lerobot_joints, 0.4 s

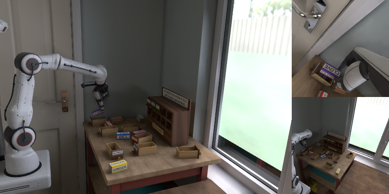R joints -23 5 102 21 61 -105, 534 320 124, 22 0 -98, 1 100 0, 16, tips 22 41 177, 22 93 178, 9 64 89, -15 61 79, -31 59 73. Torso joints 374. Base. Camera 193 -1229 600, 39 89 -25, 92 -39 3
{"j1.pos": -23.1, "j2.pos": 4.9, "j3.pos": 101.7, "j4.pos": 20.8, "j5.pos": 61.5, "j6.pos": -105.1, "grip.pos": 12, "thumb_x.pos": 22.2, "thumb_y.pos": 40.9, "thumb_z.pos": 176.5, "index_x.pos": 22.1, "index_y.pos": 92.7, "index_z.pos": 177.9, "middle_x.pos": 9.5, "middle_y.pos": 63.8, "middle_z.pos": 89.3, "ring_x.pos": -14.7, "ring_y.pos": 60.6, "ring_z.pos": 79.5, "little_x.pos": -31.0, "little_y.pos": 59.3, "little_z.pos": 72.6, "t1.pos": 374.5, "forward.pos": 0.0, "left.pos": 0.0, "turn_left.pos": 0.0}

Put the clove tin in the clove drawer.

{"j1.pos": -22.8, "j2.pos": 5.1, "j3.pos": 102.2, "j4.pos": 21.9, "j5.pos": 60.9, "j6.pos": -106.1, "grip.pos": 1, "thumb_x.pos": 23.6, "thumb_y.pos": 55.1, "thumb_z.pos": 173.2, "index_x.pos": 24.0, "index_y.pos": 77.9, "index_z.pos": 174.0, "middle_x.pos": 9.5, "middle_y.pos": 63.8, "middle_z.pos": 89.2, "ring_x.pos": -14.3, "ring_y.pos": 60.5, "ring_z.pos": 79.4, "little_x.pos": -30.2, "little_y.pos": 59.2, "little_z.pos": 72.7, "t1.pos": 374.4, "forward.pos": 0.0, "left.pos": 0.0, "turn_left.pos": 0.0}
